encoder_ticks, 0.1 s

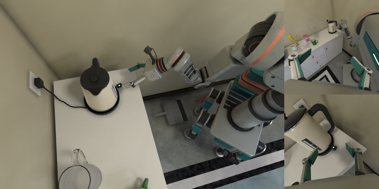R joints 5 12 50 137 37 -119 -111, 349 -705 911, 38 -67 -63, -92 -31 -22, 107. L joints 76 35 -12 141 -106 109 -29, 319 97 1237, 18 -83 -52, -96 -2 -30, 144. Torso joints 253. Camera 693 -473 1621, -39 -16 -91, -51 86 6
2103,2183,2612,3605,2468,689,786,107,2907,2449,1915,3652,839,3293,1719,144,253

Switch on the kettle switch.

2134,2171,2615,3638,2490,615,799,144,2908,2449,1915,3652,838,3293,1720,144,253
